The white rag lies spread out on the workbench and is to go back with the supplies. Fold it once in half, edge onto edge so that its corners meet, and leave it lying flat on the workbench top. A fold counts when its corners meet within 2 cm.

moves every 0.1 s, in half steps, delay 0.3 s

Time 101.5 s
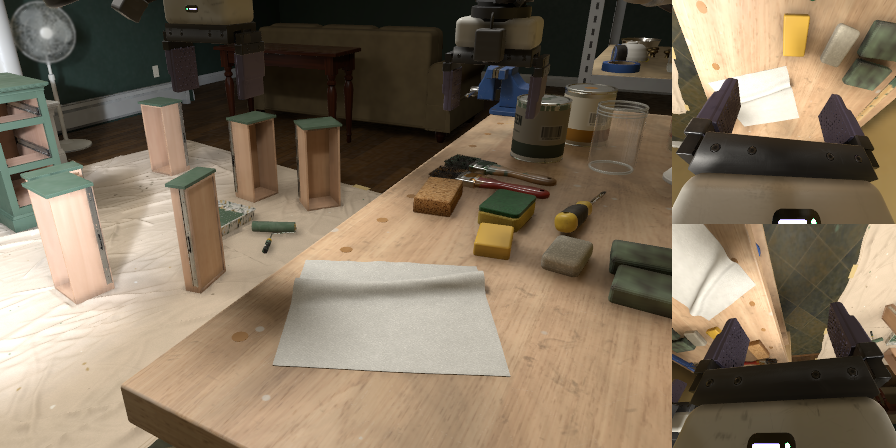C524 R462531419500600500413500550094e399492469 L549540425500600500587500450094e624498457

hold
B502500503
B507500511
B515500522
B524499534
B531498545
B538497555
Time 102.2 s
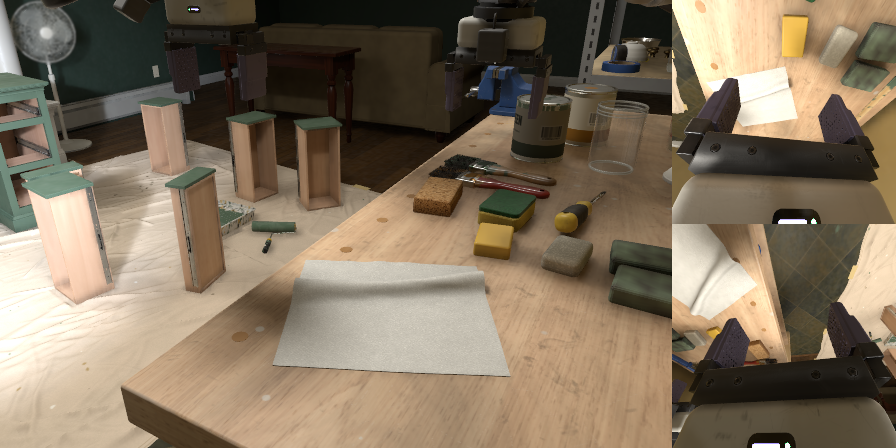C524 R464531417500600500412500548094e399492467 L550540425500600500588500452094e625498457

B544496563
B550493570
B554489576
B557486580
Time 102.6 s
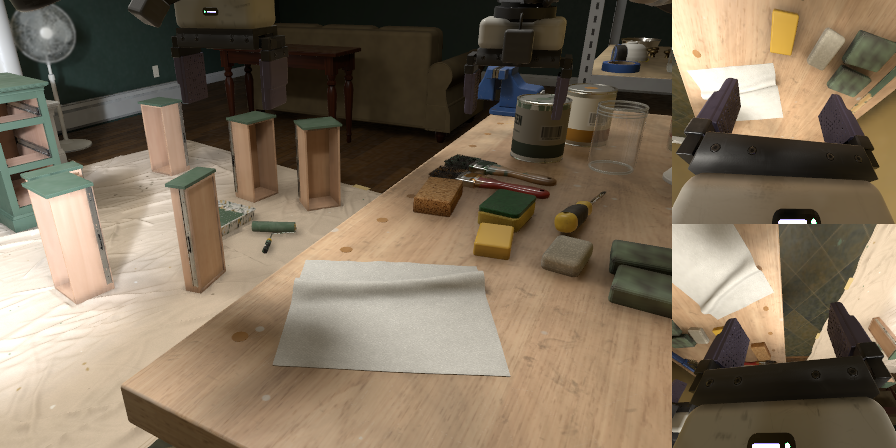C524 R472531401500600500407500536094e400492446 L556540421500600500593500464094e625498463

B558482582
B557478583
B554476582
B551474579
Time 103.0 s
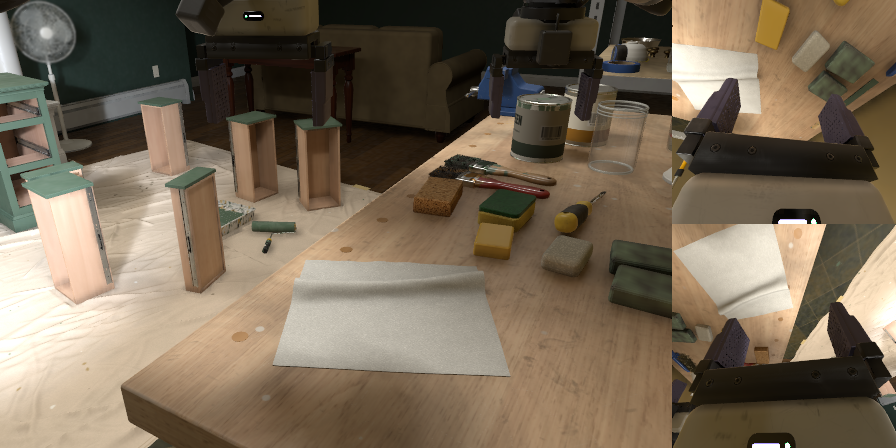C524 R485531380500600500401500515094e406492408 L563540418500600500599500486094e622498474

B546472575
B540472569
B534474561
B528477552
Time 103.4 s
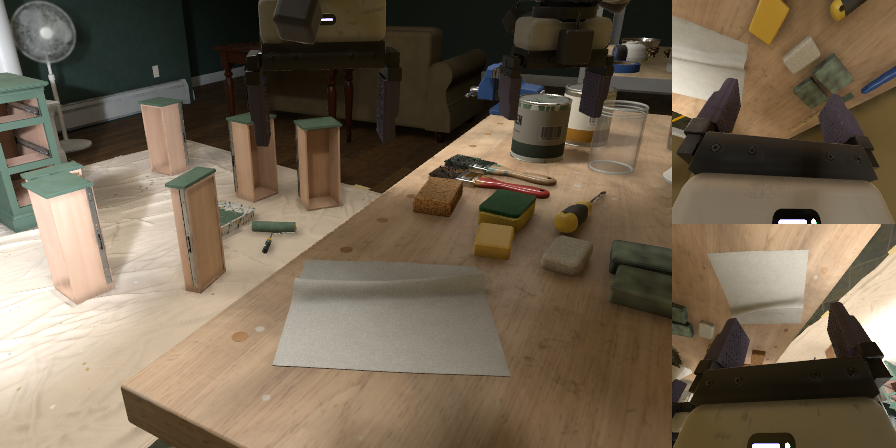C524 R498531363500600500400500491094e415492372 L566539418500600500600500509094e610498486

B522480543
B515485532
B509490521
B504495510
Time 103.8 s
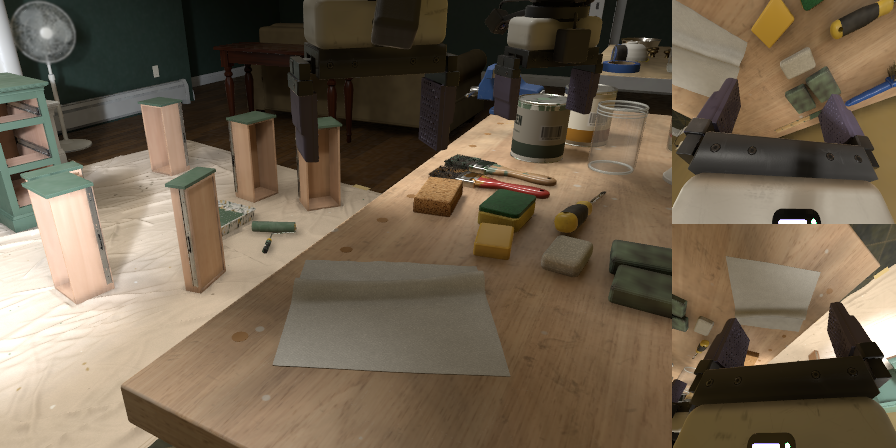C524 R507531355500600500403500474094e425492348 L564539420500600500597500526094e596498496

hold
hold
R494506515500492500460 L493504488500514500460
R486512529500482500460 L482508475500530500460
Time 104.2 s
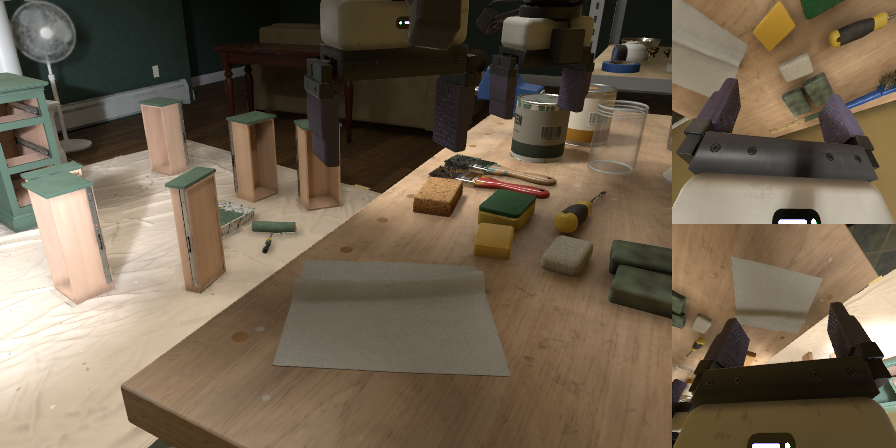C524 R509531353500600500405500469094e429492340 L563540422500600500595500531094e589498499

R475522547500470500460 L470514457500550500460
R471528558500462500500 L462520447500564500500e511536426
R467538564500460500460 L459528442500570500460e494558426
R468542562500460500460 L457532443500572502460e483564430
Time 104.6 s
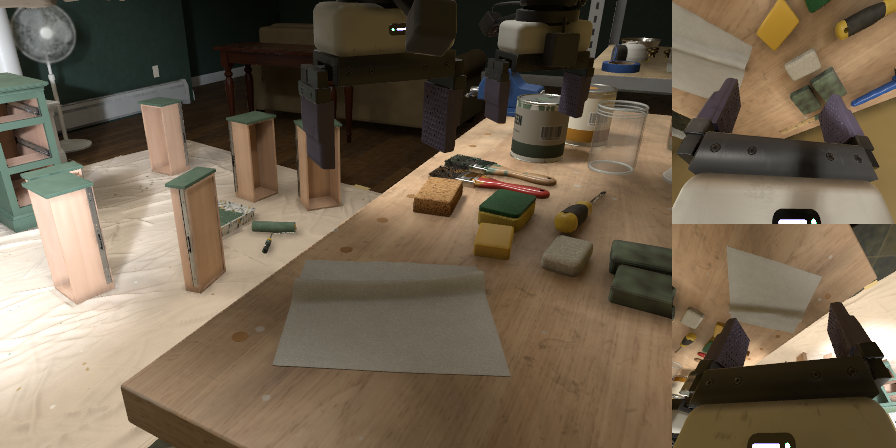C524 R508533358500600500408500462091e428493341 L561541419500600500599500517094e592498495

R472548561500458500468 L460534446500572502462
R475550558502458500500 L464538447500570500500
R476556554502458500500 L463542449500570500500
R475560549500460500500 L463546451500572500500
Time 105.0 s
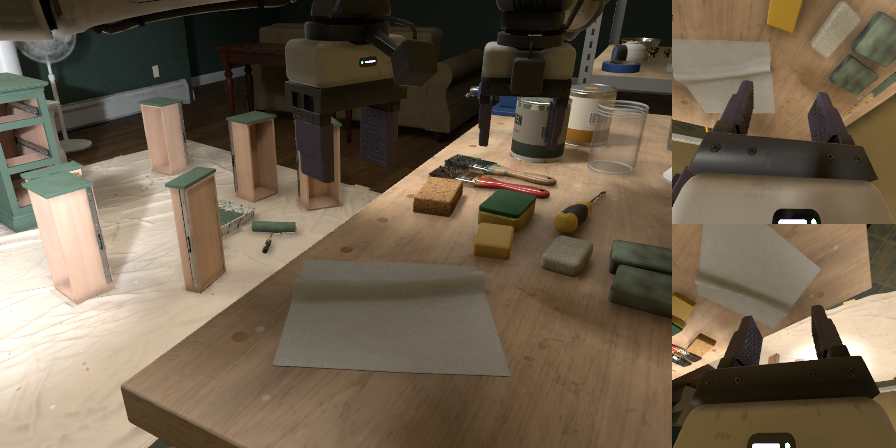C524 R501540370500600500423500437055e425497341 L552547407500600500594500467061e592507480

R478564546500460500500 L468550455498572500500
R481566543500458500500e496530515 L472554458498572500500
R482568537500458500500 L473558462500570502500
R484572531500460500500 L474560466500570502500
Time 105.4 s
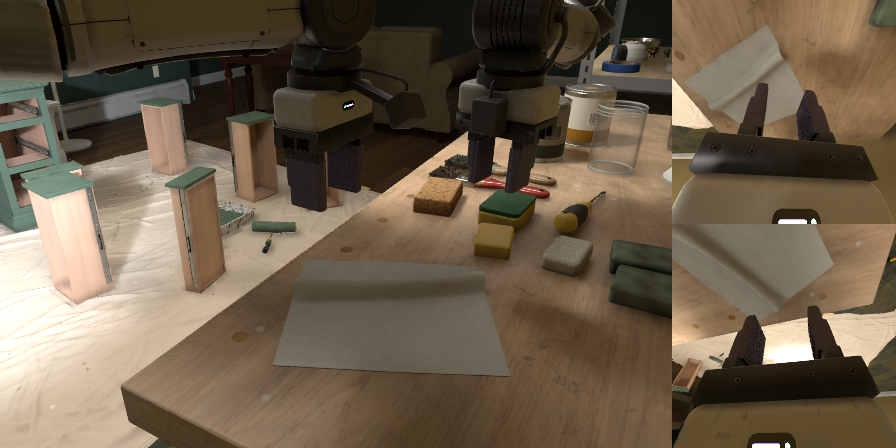C524 R496552381500600500445500417047e424502343 L545556396500600501566500425036e588516467

R488568524500462500500 L480558472500566500500
R491562518500466500500 L487554480498558500500
R495548513500474500500 L491544487498546500500
R496536509502482500500 L494534492500532500500
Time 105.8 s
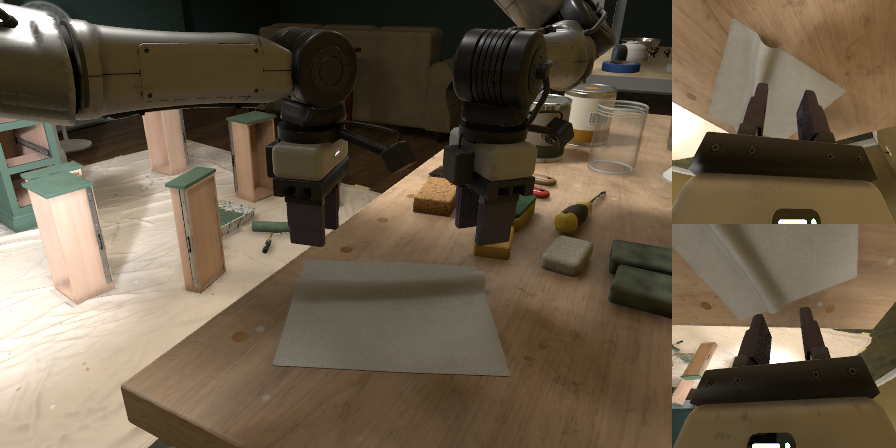C524 R492567388500600500472500404036e423508346 L539568389500600500521500402036e584521458

R499520504500490500500 L497518495500518500500
hold
hold
hold
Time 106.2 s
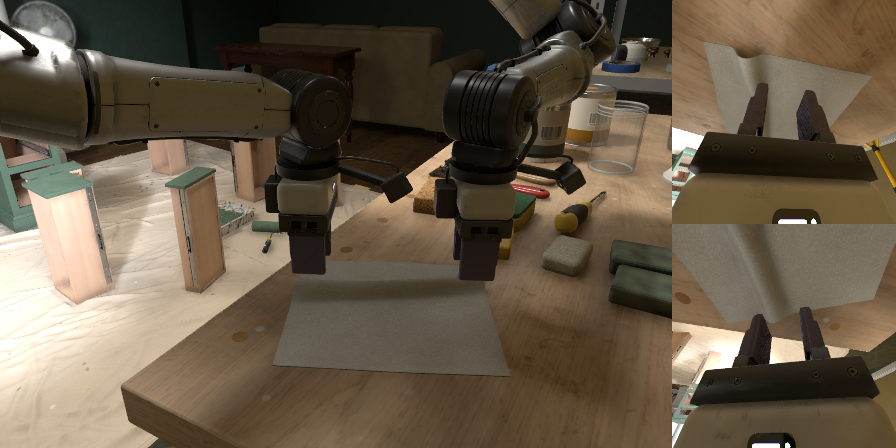C524 R491577391500600500489500401036e424510348 L538577386500600500491501400036e583522454

R498512500502500500500 L500514502
R498526500502498500500 L499528504500498500500
R498540500 L497540505
R500544502 L497544503500498500500
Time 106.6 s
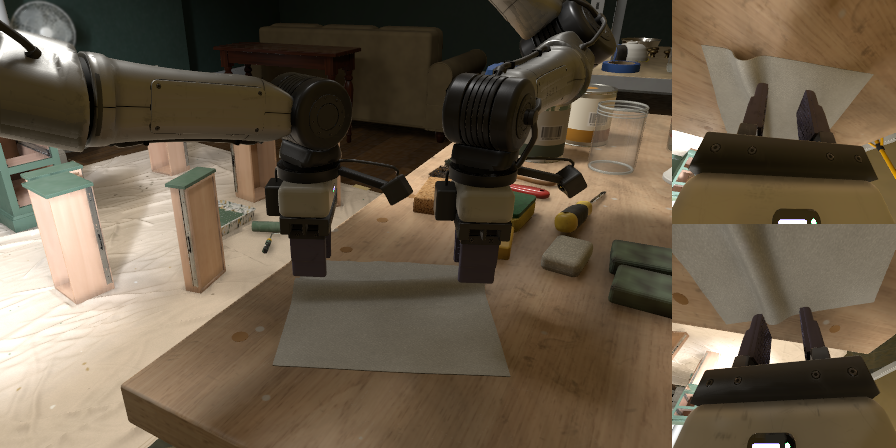C524 R491577391500600500490500401036e424511349 L538577386500600500490500401036e583522454

R500540500e496522515 L500540502
R500530500 L500530500
R500522500 L500520500
R500514500 L500514500
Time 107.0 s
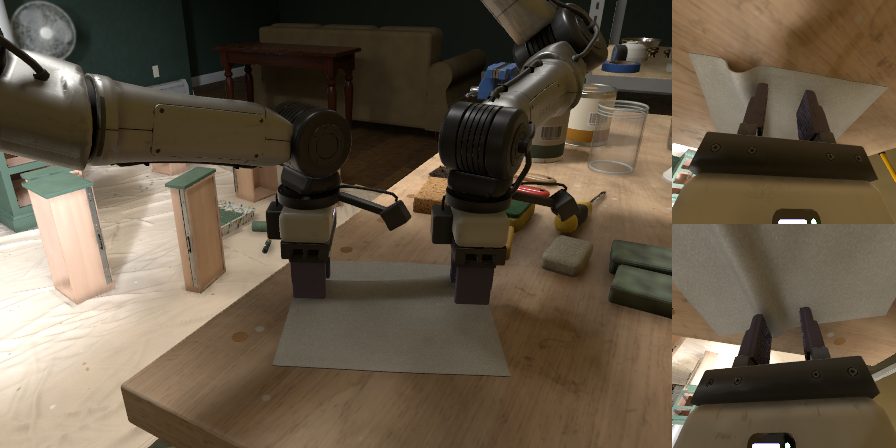C524 R491585391500600501491500400036e424513351 L537585387500600500491500400036e581525455

L500506500
R500502500 L500502500
hold
L500502500
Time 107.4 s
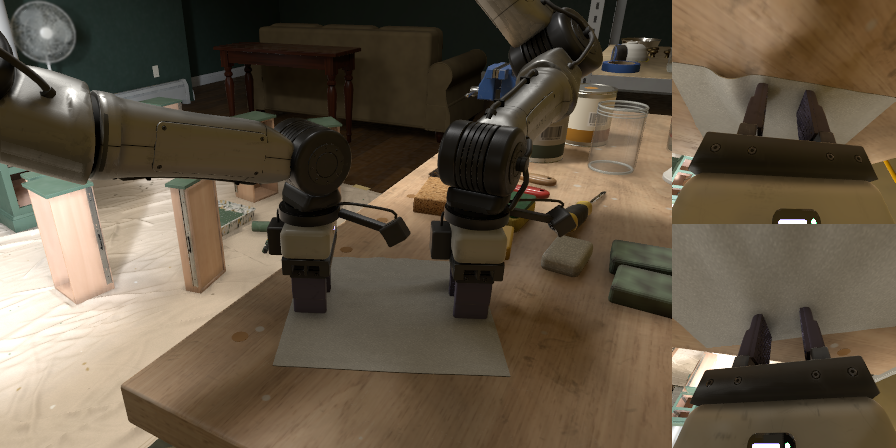C524 R491589391500600500491500400036e424516353 L537589387500600500491500400036e579526455

hold
R500502500
R500504500 L500504500
R500506500
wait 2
R500506500500500498490 L500504500500500502490
R500506500500500498490 L502504500500500502490
R502504500500500500490 L502504500500500500490
hold
L502504500500500500490
R502506500 L504504501500500500490
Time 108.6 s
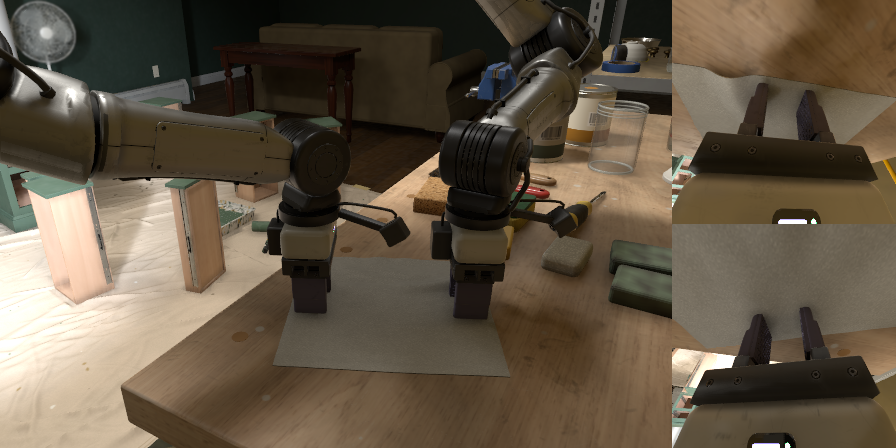C524 R491589391500600500491500400036e424516353 L537589387500600500491500400031e580526455

R502506499500500498490 L504504501500500500490
R502504500500500498490 L504504501
R502506500500500500490 L504504501500500500490
R502506500500500500492 L503504503500500500491
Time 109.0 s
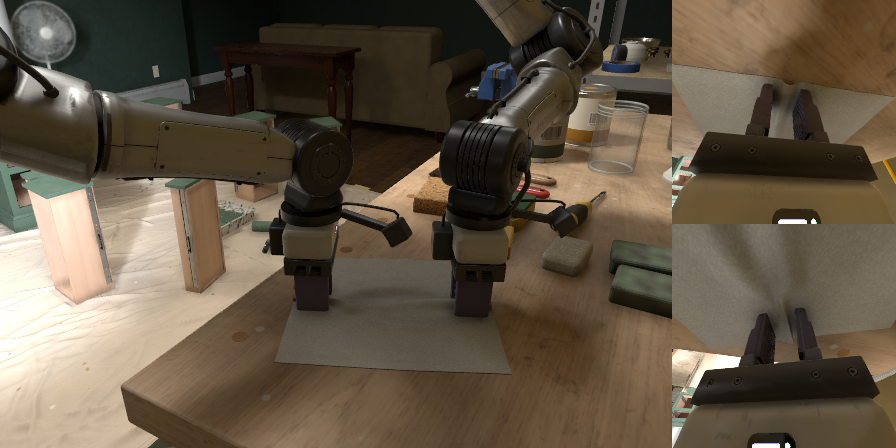C524 R491589391500600500491500400027e424516353 L538589386500600500491500400027e580526455

R502504500500500500494 L503504503500500500491
L504504501500500500492
hold
L502506500502500500495
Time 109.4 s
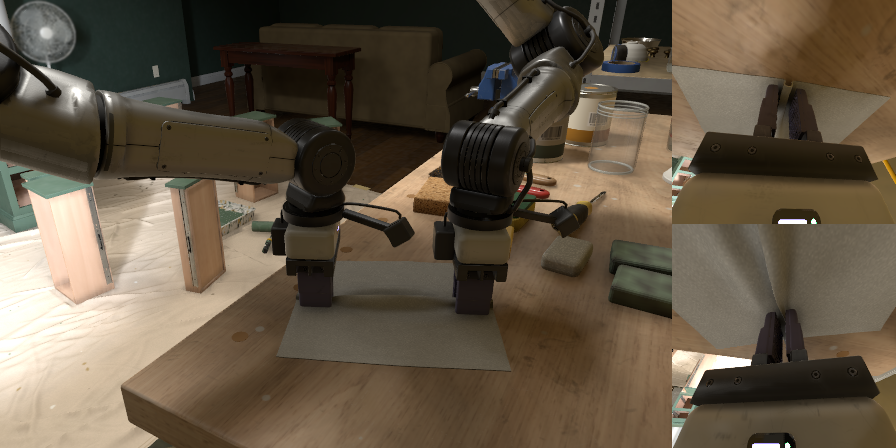C524 R492589391500600500491500400009e425516353 L538589386500600500491500400017e580526455

hold
hold
hold
hold
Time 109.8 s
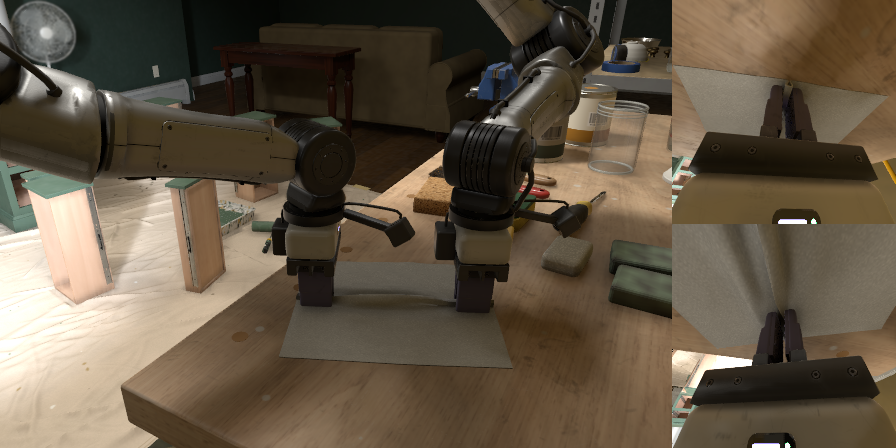C524 R492589391500600500491500400007e425516353 L538589386500600500491500400009e580526455

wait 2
R500498502 L501498502
R500490502 L501490504
R500474506 L502474509
R501456513 L501456513
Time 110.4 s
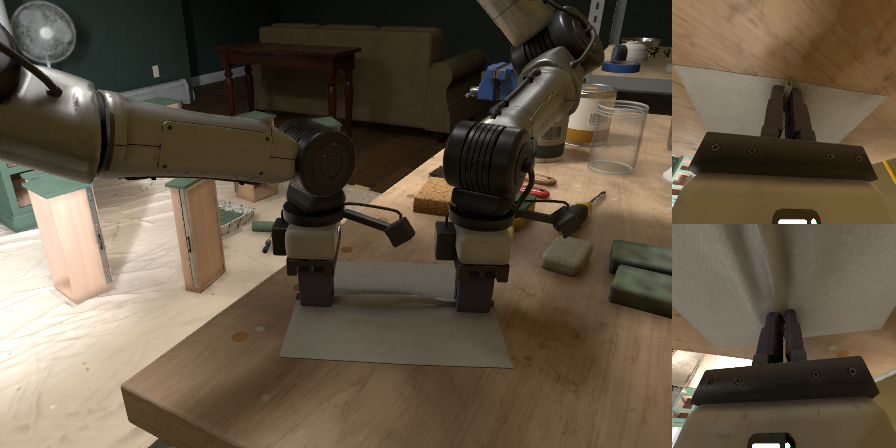C524 R492589391500600500491500400007e425516353 L539589386500600500491500400007e580526455

R503440521 L503440521
R503430528 L503430528
R504422532 L504422532500500500500
R504422532 L502422532
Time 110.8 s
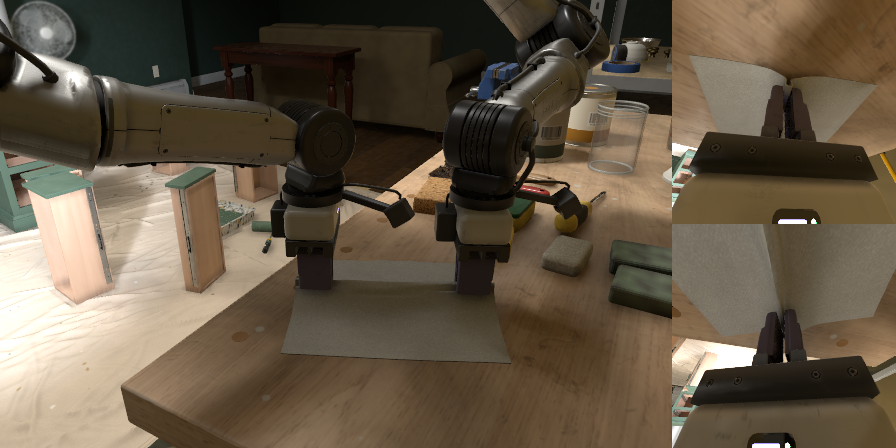C524 R492583393500600500491500400007e425514352 L539583389500600500491500400007e582524456

R504432524e514482493 L502432523
R501446511e506486493 L501448513
R497468489 L499468489
R496490468 L498490468
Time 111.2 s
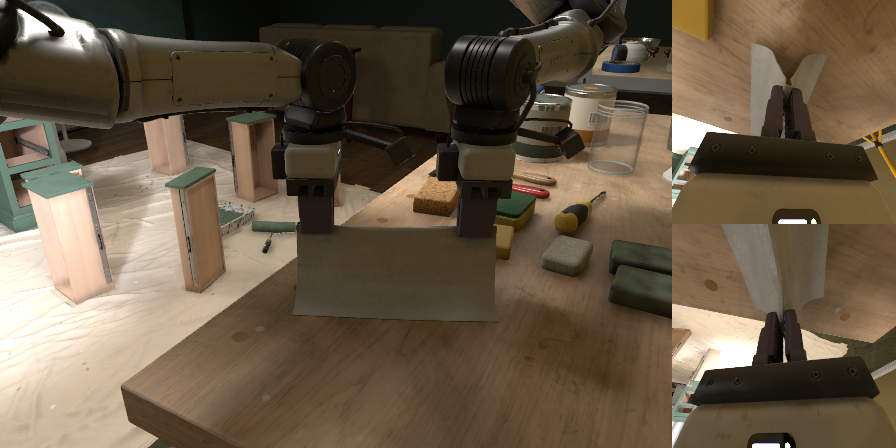C524 R493567399500600500491500400007e429509349 L539567395500600500491500400007e588516460

R495514447 L495514447
R493532432 L493532430
R492546419 L490544419
R491552415 L491550415
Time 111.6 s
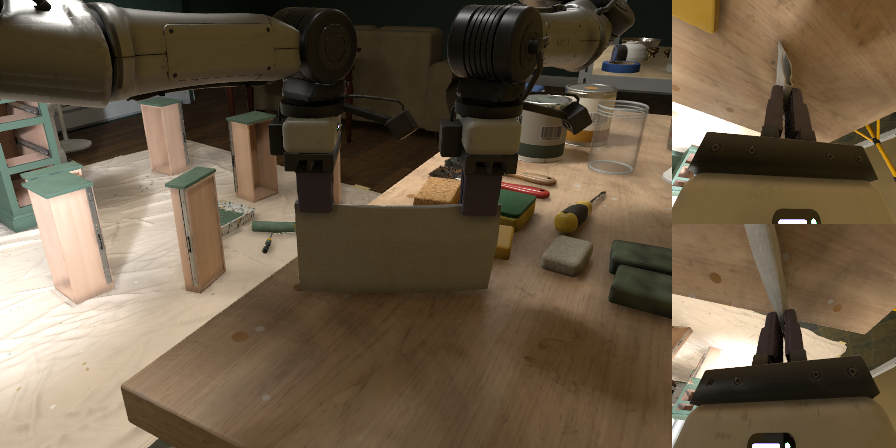C524 R493561396500600500491500400007e428506347 L539561392500600500491500400007e589515458

R492556417 L492554417
R491556423 L493556424
R493556432 L493556432
R494552443 L494552443
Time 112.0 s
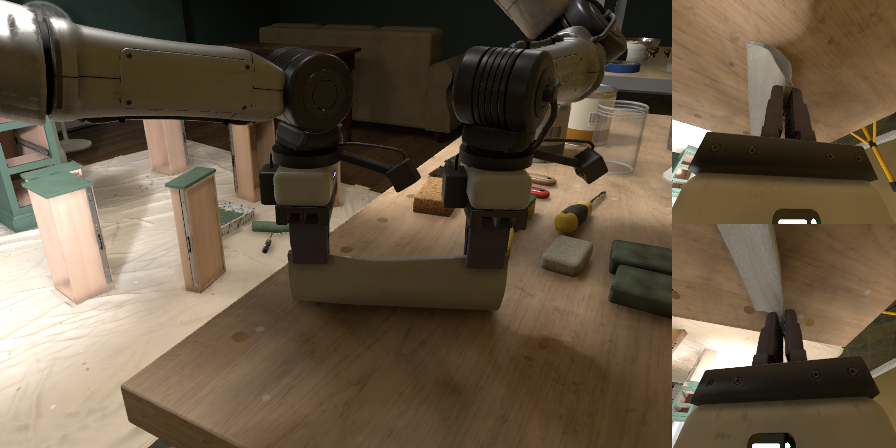C524 R491569381500600500491500400007e421505344 L538569377500600501491501400007e582522446

R496544458500500498500e490518508 L497544456
R498536468 L498536467
R499526479 L499526481
R499516487 L499516489
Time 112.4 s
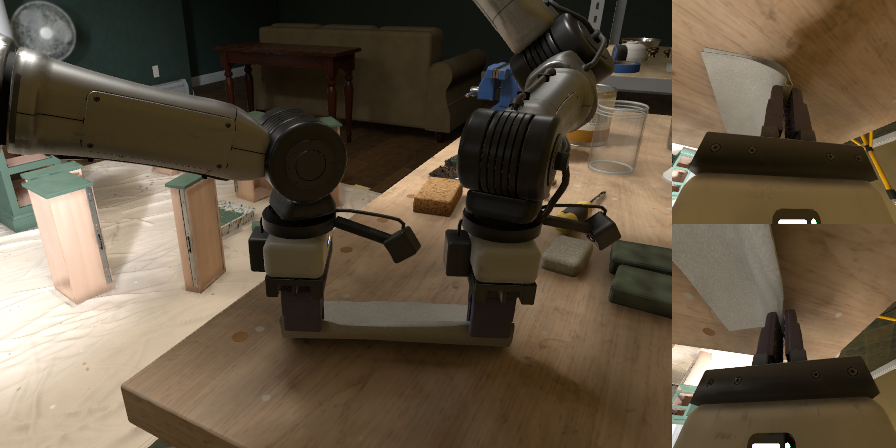C524 R490582366500600500491500400007e417506344 L536582362500600501491501400007e574526435

hold
L500502498
hold
hold
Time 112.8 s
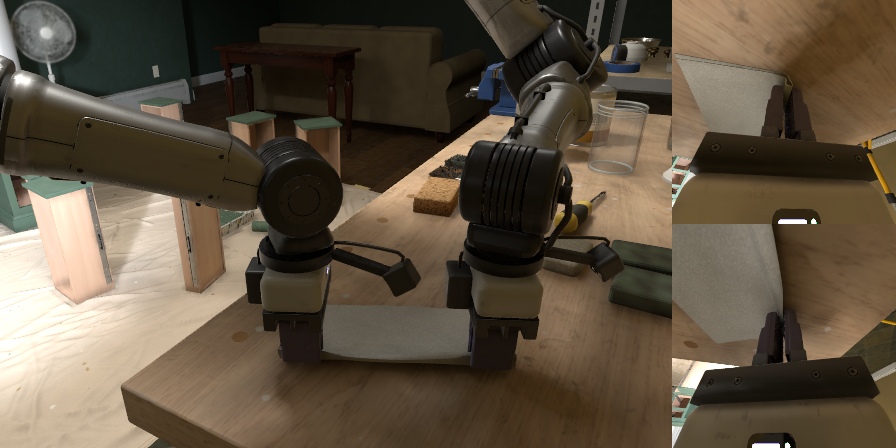C524 R490587362500600501491501400007e416508345 L536587358500600500491500400007e571528431

R500500500500500502523 L500500500498500500523
R500498500500500502533 L500498500498498501533
R500488500 L500486502
R500472500498500500540 L502472500500500500540
R497450503498500500540 L505450503500500500539
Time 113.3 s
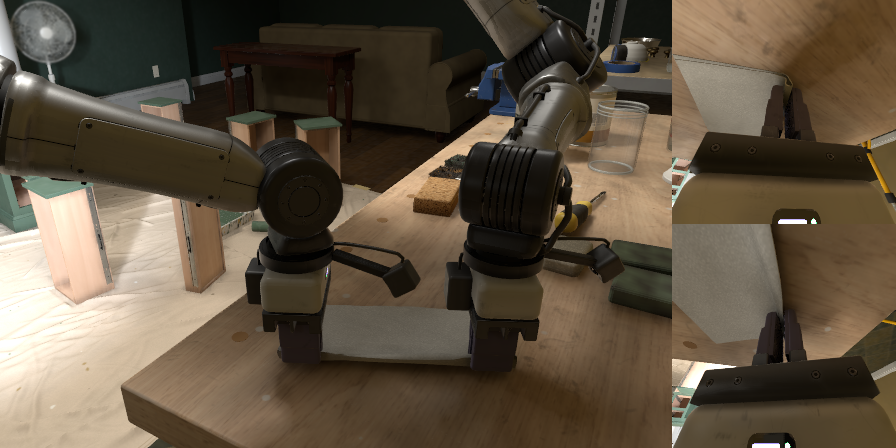C524 R489587362500600500491500400007e416508345 L536587358500600499491499400007e570528431

R492432508500500500540 L513432507500500500540
R480422520502500500540 L525422517502500500537
R472422528500500500540 L534424521502500500540
R465434532500500500540 L539436525500500500535
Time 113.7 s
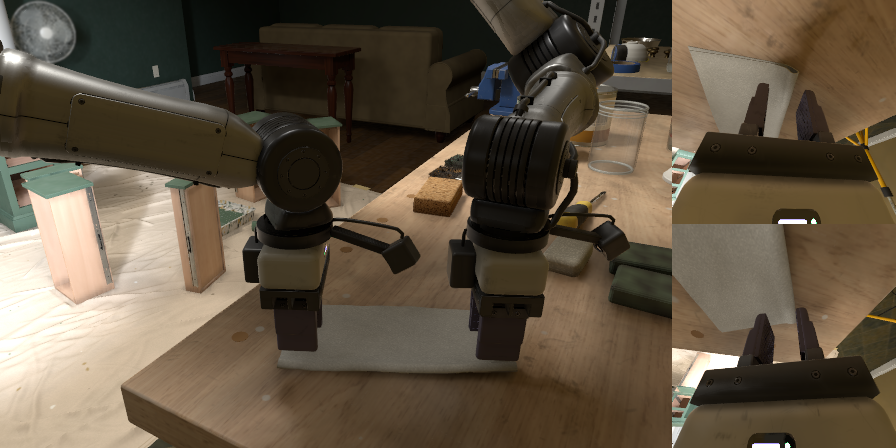C524 R489579363500600499491499400034e415505343 L537579358499600499492499400039e572527432

R467452531500500500538 L539452525500500500532
R475470525 L528470520
R486484515 L517484513
R492494506 L507494506
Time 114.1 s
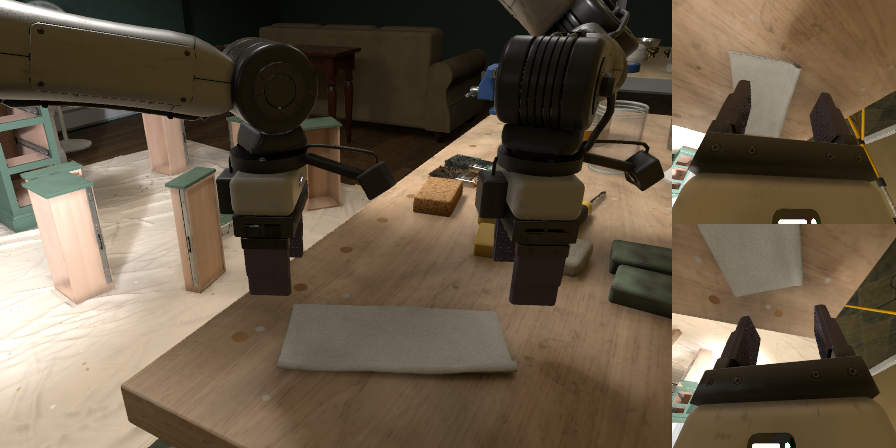C524 R484566367500600500491500400065e410498339 L543566362500600499491499400071e580520435

hold
hold
hold
hold
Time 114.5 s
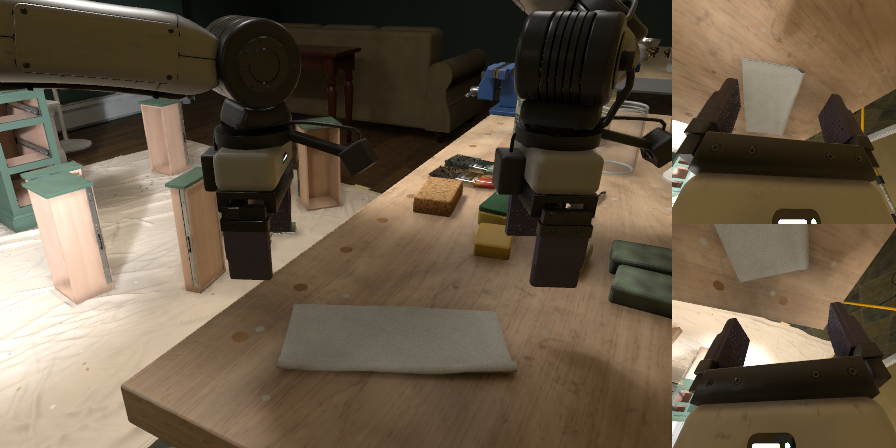C524 R480561371500600499491500400094e408497338 L547561365499600499491499400094e584517438

hold
hold
hold
hold
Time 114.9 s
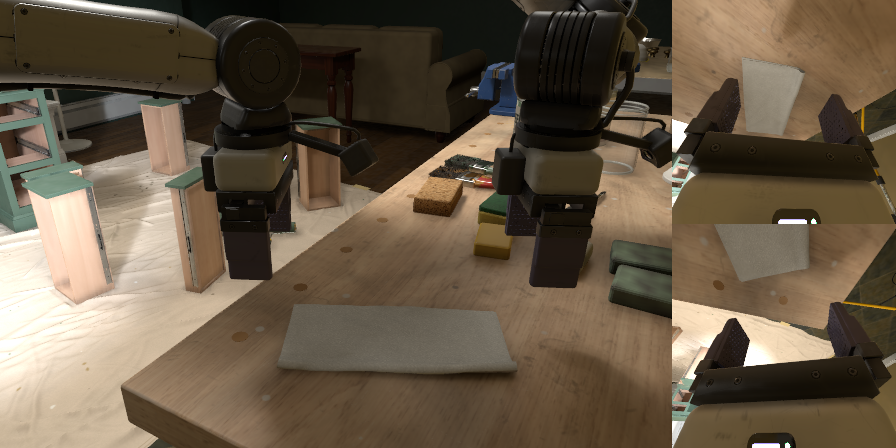C524 R480561371500600500491500400094e408497338 L547561365499600499491499400094e584518438

hold
hold
hold
hold
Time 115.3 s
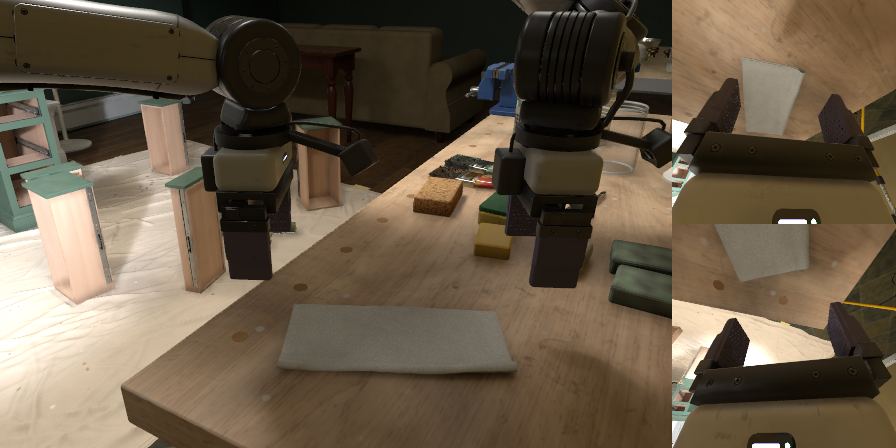C524 R480561371500600500491500400094e408497338 L547561365499600499491499400094e584518438

done
